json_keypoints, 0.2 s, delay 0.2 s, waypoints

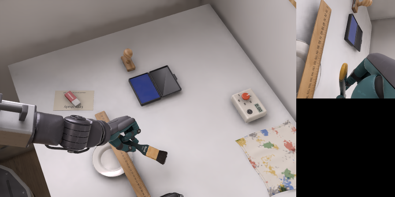R 662 -179 76, 44 -49 -76, 65 75 -11, 0, tips 15 37 121, 16 63 122, 7 33 70, -8 28 65, -17 31 57. Camera 461 -632 1103, 25 48 -84, 91 -41 4
{"arm": {"points": [609.7, -120.2, 166.3, 655.5, -186.4, 76.7, 668.6, -171.4, 74.6], "thumb": [15.3, 36.6, 121.0], "index": [16.1, 62.6, 122.3], "middle": [6.7, 32.9, 70.4], "ring": [-8.0, 28.4, 64.7], "little": [-17.1, 31.2, 56.6]}}

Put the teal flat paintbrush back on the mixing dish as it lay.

{"arm": {"points": [600.0, -98.9, 168.0, 627.7, -175.3, 79.1, 644.2, -164.3, 77.1], "thumb": [17.1, 49.6, 116.0], "index": [17.9, 50.2, 119.2], "middle": [6.7, 32.4, 71.0], "ring": [-8.1, 28.5, 64.2], "little": [-16.7, 31.3, 57.3]}}
